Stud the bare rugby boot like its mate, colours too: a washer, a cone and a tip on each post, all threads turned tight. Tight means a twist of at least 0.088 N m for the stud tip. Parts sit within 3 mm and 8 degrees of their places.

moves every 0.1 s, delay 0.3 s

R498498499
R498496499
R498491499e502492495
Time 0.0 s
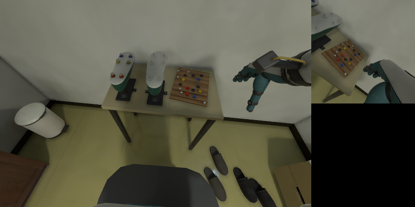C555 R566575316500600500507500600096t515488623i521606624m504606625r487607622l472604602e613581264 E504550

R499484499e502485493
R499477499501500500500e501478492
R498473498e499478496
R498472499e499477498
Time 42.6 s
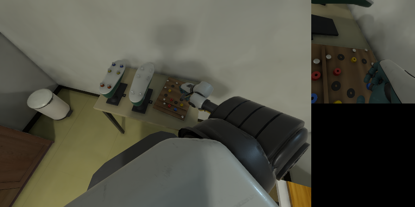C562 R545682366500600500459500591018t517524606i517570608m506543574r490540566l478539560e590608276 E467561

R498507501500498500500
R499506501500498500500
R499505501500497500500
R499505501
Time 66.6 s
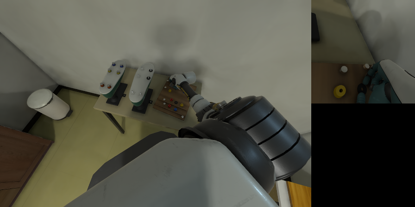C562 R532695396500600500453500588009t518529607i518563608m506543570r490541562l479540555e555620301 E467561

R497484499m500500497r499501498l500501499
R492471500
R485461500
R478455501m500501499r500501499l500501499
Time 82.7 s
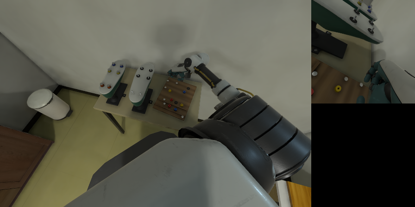C562 R538670390499600500414500551018t517523607i517570608m506544574r490540566l479539559e580605304 E467561

R536533502
R525529501501501499500
R513520500
R505509499
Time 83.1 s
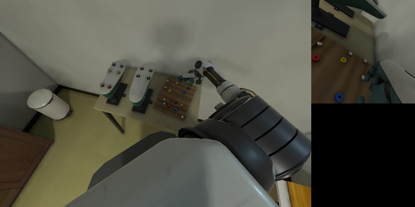C562 R556686391499600500415499553018t517523607i517570608m506544574r490540566l479539559e576605308 E467561

hold
hold
hold
hold
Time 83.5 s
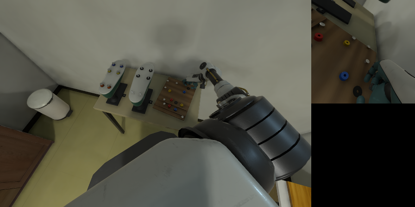C562 R560691391500600500415500553018t517523607i517570608m506544574r490540566l479539559e573605310 E467561

hold
R498498498
hold
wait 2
R500502499
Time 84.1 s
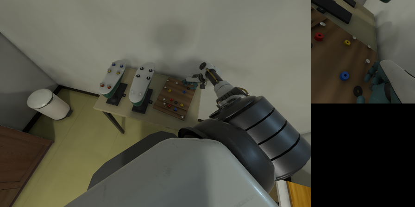C562 R559691391500600500415500553018t517523607i517570608m506544574r490540566l479539559e573606310 E467561

R500506499
R499507499
R498505499
R498504499
R499503498
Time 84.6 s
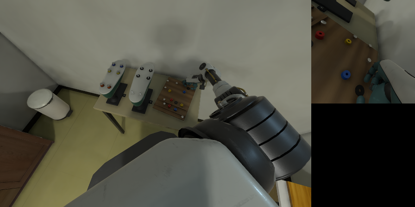C562 R559694391500600500415500553018t517523607i517570608m506544574r490540566l479539559e570606312 E467561

hold
hold
R500499498499500500500t501505500i501495500
hold
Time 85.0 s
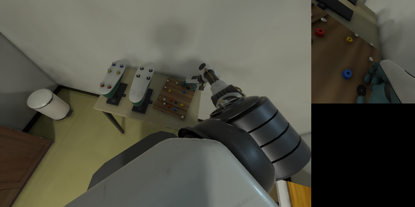C562 R559695391500600501415499553018t517523607i517570607m506544574r490540566l479539559e568606313 E467561

hold
Ri500496501
Rt500502500i500496501
Rt500502500i500495500
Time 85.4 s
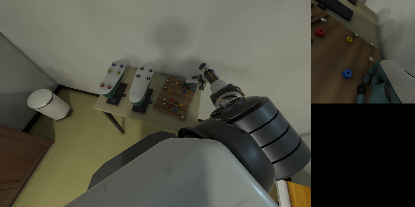C562 R559695391500600500415500553012t517527606i518565607m506544574r490540566l479539559e567606314 E467561

Rt500499500i500499500
Rt500502499i500498499m500500499r500500499
Rt500503498i500497498m500500497r500500497l501500497
hold
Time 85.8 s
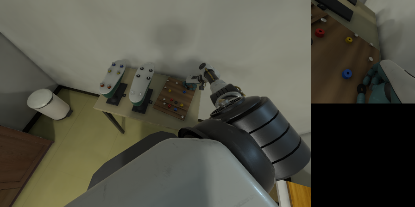C562 R559695391499600500415500553010t517528607i518563608m507544574r490540566l479539559e567606314 E467561

Rt500503499i501495499m500500497r500500497
R499499498m500500497r500500497l500500498
Rm500500497l500500498
Rt500503498m500500497r500500497l500501498
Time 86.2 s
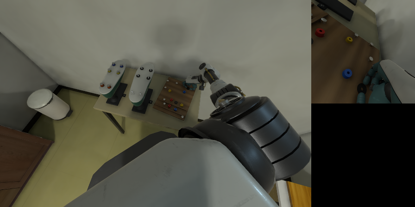C562 R559695391499600500415500553009t518529607i518563608m507544570r490540562l479539556e567606314 E467561

R499496498
R499489497m500500497r500501498l500501498
R493479495501497500500
R483470491501493500500
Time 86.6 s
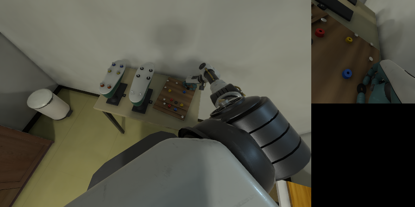C562 R559695391499600500415500553009t518529607i518563608m507544567r490540559l479540554e568606314 E467561

R470466484500491500500i501495497r500501499l500501499
R461467479500490500500t500502499
R455468477500490500500
R453470477500490500500
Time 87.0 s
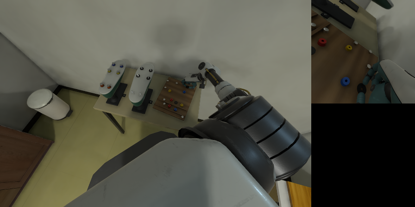C562 R551684387500600500411500545009t518529607i518563608m507544565r490541558l478541552e577605306 E467561

R453471477499490500500t499503498r500501500
R453472477499490500500
R453472478500490500500
R453473477500490501500
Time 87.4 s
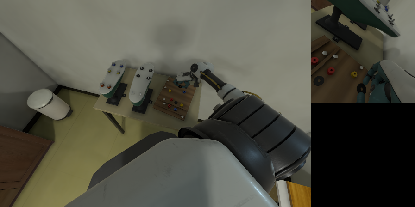C562 R536674379500600500406500534009t518529607i518563608m507544565r490542558l478541552e583605300 E467561

R453472477500490501500
R453472477499490500500
R453472478500490500500
R452472477500490500500
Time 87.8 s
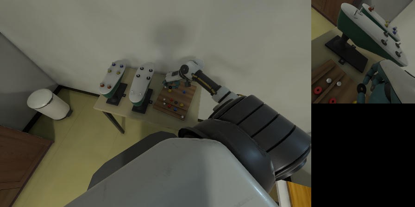C562 R517664370500600500402500521009t518529607i518563608m507544565r490542558l478541552e579609298 E467561

R454472477500490500500
R453472477499490500500
R454472478499490500500
R455474478500490500500
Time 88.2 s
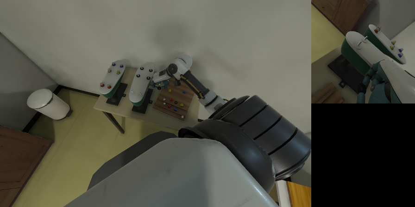C562 R499653361500600501400500507009t518529607i518563608m507544565r490542558l478541552e566618297 E467561

R460479480500491500500
R468487484500493500500
R480495490500496500500
R491498495500498500500
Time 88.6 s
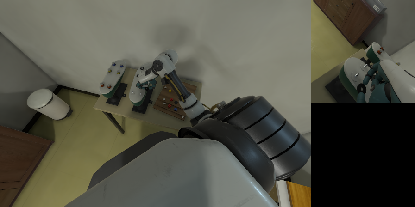C562 R481643352500600500400500492009t518529607i518563608m507544565r490542558l478541552e543625295 E467561

hold
hold
hold
R499499499
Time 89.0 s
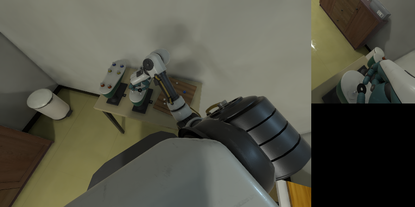C562 R477642351500600500401500490009t518529607i518563608m507544565r490542558l478541552e535627293 E467561

hold
R499500499
hold
hold
hold
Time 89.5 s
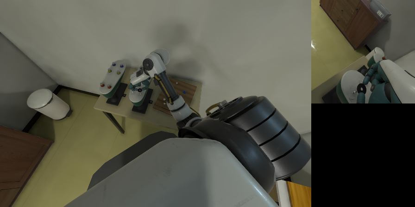C562 R477642351500600500401500490009t518529607i518563608m507544565r490542558l478541552e535627293 E467561

R500505500
R500510500
R500512500
R499510499
R499507499
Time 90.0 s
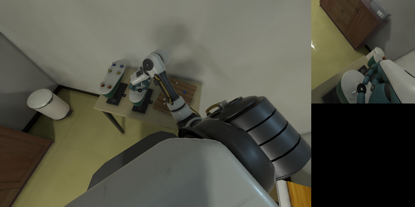C562 R477645351500600500401500490009t518529607i518563608m507544565r490543558l478541552e535627293 E467561

R499504499
R499502499
R499502499
R499504499
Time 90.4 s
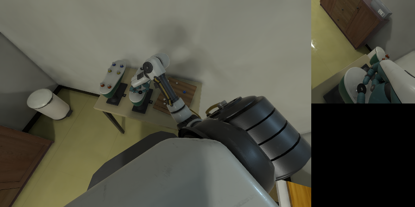C562 R477648351500600500401500490009t518529607i518563608m507544565r490542558l478541552e535627291 E467561

R500507499
R500508499
R499508499
hold
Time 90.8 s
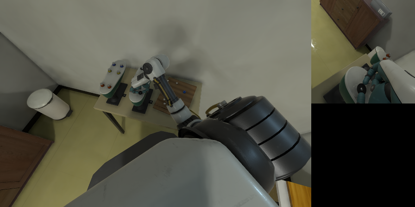C562 R477650351500600500401500490009t518529607i518563608m507544565r490542558l478541552e535628290 E467561

R499501499
hold
hold
hold
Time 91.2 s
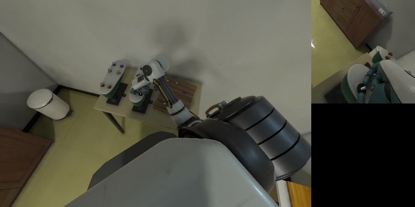C562 R477653351500600500401500490009t518529607i518563608m507544565r490542558l478541552e535628290 E467561

hold
R500498499
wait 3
Rt500501499i500497499
Rt500499500i500499500
Rt500498500i500502500
Rt500495501i500505500
Rt499495500i499507500m500500502r500500502l500500502
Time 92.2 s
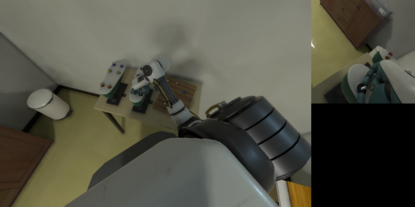C562 R477653351500600500401500490009t518529607i518563608m507544565r490543558l478541552e536628290 E467561

Rm500499506l501498503
Rm500500506r500497504l501498503
Rm500500506r500498504l500499502
R502492500r500500503l500500502
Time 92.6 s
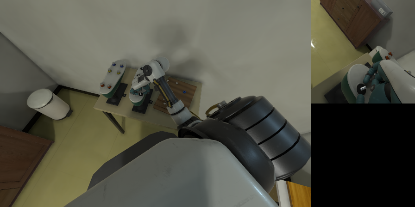C562 R477653351500600500401500490018t517524607i517570608m507543567r490542559l478541554e536628290 E467561

R507481500m500500503r500501503
R521477503500502500500r500500502l500500502
R539483506500503500500r500500502
R551496508499503500500r500499501l500500502
